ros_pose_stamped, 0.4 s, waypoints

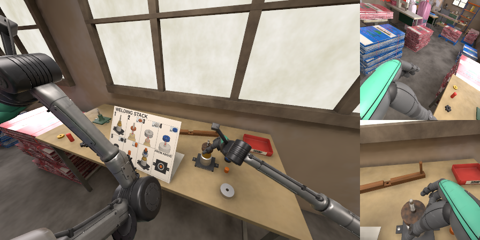R 568 -63 136, 33 54 -78, 85 -53 0, 59, tips 15 -5 124, 15 95 126, 6 44 74, -10 40 66, -22 39 60. L 345 476 425, 60 52 -60, 66 -76 0, 96, tips 15 12 123, 21 -106 124, 4 -106 125, -13 -107 122, -28 -104 102. Base. Camera 125 14 567, 83 14 -54, 15 -99 -1
right_pose: {position: {x: 0.5676, y: -0.0632, z: 0.1356}, orientation: {x: -0.824, y: -0.457, z: -0.292, w: 0.163}}
right_gripper: {position: 0.0592}
right_thumb: {thumb_x: 0.0153, thumb_y: -0.0046, thumb_z: 0.1245}
right_index: {index_x: 0.0150, index_y: 0.0955, index_z: 0.1257}
right_middle: {middle_x: 0.0058, middle_y: 0.0437, middle_z: 0.0739}
right_ring: {ring_x: -0.0095, ring_y: 0.0403, ring_z: 0.0658}
right_little: {little_x: -0.0216, little_y: 0.0387, little_z: 0.0598}
left_pose: {position: {x: 0.3449, y: 0.4755, z: 0.4247}, orientation: {x: -0.838, y: -0.313, z: -0.419, w: 0.156}}
left_gripper: {position: 0.0960}
left_thumb: {thumb_x: 0.0150, thumb_y: 0.0120, thumb_z: 0.1231}
left_index: {index_x: 0.0211, index_y: -0.1057, index_z: 0.1242}
left_middle: {middle_x: 0.0040, middle_y: -0.1062, middle_z: 0.1253}
left_ring: {ring_x: -0.0126, ring_y: -0.1069, ring_z: 0.1215}
left_little: {little_x: -0.0281, little_y: -0.1044, little_z: 0.1022}
base: {forward: 0.0000, left: 0.0000, turn_left: 0.000}

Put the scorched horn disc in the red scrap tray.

right_pose: {position: {x: 0.5726, y: -0.0564, z: 0.1256}, orientation: {x: -0.825, y: -0.455, z: -0.294, w: 0.164}}
right_gripper: {position: 0.0413}
right_thumb: {thumb_x: 0.0155, thumb_y: 0.0065, thumb_z: 0.1241}
right_index: {index_x: 0.0150, index_y: 0.0776, index_z: 0.1253}
right_middle: {middle_x: 0.0058, middle_y: 0.0444, middle_z: 0.0733}
right_ring: {ring_x: -0.0096, ring_y: 0.0405, ring_z: 0.0658}
right_little: {little_x: -0.0215, little_y: 0.0386, little_z: 0.0598}
left_pose: {position: {x: 0.3459, y: 0.4751, z: 0.4242}, orientation: {x: -0.837, y: -0.313, z: -0.420, w: 0.157}}
base: {forward: -0.0005, left: 0.0000, turn_left: -0.001}
